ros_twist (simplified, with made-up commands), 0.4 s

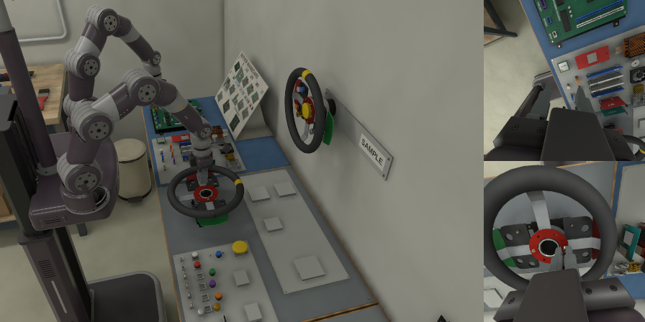R 440 -58 993, 0 0 -100, -7 100 0, 7. L 333 393 1063, 1 0 -100, 87 -50 1, 46. Base. Camera 247 -1178 1951, 23 76 -61, 96 -28 2

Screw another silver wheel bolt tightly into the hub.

right_twist: {linear: {x: 0.002, y: -0.005, z: -0.009}, angular: {x: 0.02, y: 0.00, z: 0.00}}
right_gripper: {position: 0.000}
left_twist: {linear: {x: 0.000, y: 0.000, z: 0.000}, angular: {x: 0.00, y: 0.00, z: 0.00}}
left_gripper: {position: 0.046}
cmd_vel: {linear: {x: 0.000, y: 0.000}, angular: {z: 0.000}}
